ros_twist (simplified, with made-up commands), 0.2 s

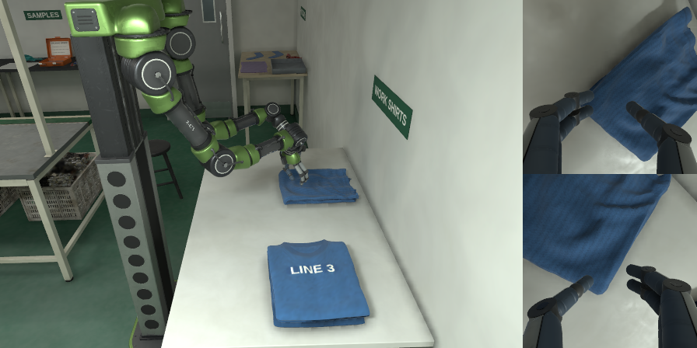R 539 129 115, 28 0 -96, 61 -77 18, 46, tips 0 -32 145, 12 31 146, -12 31 146. L 538 340 117, 21 0 -98, 69 -71 15, 45, tips 0 32 146, 12 -30 147, -12 -31 146. Base. Camera 374 -1268 927, 1 87 -49, 100 -2 -3

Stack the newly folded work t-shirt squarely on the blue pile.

right_twist: {linear: {x: -0.021, y: 0.004, z: -0.007}, angular: {x: -0.07, y: 0.03, z: 0.20}}
right_gripper: {position: 0.046}
right_thumb: {thumb_x: 0.000, thumb_y: 0.000, thumb_z: 0.000}
right_index: {index_x: 0.000, index_y: 0.000, index_z: 0.000}
right_middle: {middle_x: 0.000, middle_y: 0.000, middle_z: 0.000}
left_twist: {linear: {x: -0.023, y: -0.005, z: -0.008}, angular: {x: -0.03, y: 0.01, z: 0.20}}
left_gripper: {position: 0.045}
left_thumb: {thumb_x: 0.000, thumb_y: 0.000, thumb_z: 0.000}
left_index: {index_x: 0.000, index_y: 0.000, index_z: 0.000}
left_middle: {middle_x: 0.000, middle_y: 0.000, middle_z: 0.000}
cmd_vel: {linear: {x: 0.000, y: 0.000}, angular: {z: 0.00}}
